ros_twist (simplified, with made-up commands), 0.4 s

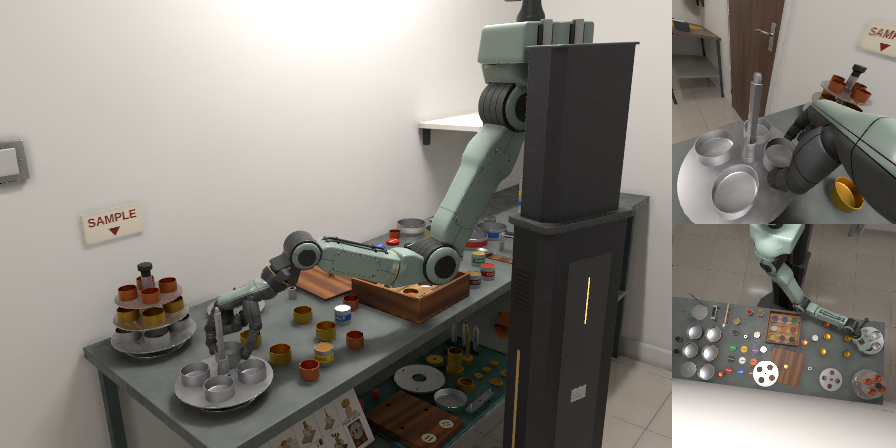R 124 713 67, -24 30 -92, 61 79 10, 32, tips 20 22 149, 20 93 150, 8 54 76, -14 51 67. Camera -950 967 657, 86 -42 -28, -44 -89 -4

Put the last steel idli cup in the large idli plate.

twist: {linear: {x: 0.009, y: 0.003, z: -0.010}, angular: {x: 0.02, y: 0.01, z: 0.00}}
gripper: {position: 0.017}
thumb: {thumb_x: 0.000, thumb_y: 0.000, thumb_z: 0.000}
index: {index_x: 0.000, index_y: 0.000, index_z: 0.000}
middle: {middle_x: 0.000, middle_y: 0.000, middle_z: 0.000}
ring: {ring_x: 0.000, ring_y: 0.000, ring_z: 0.000}
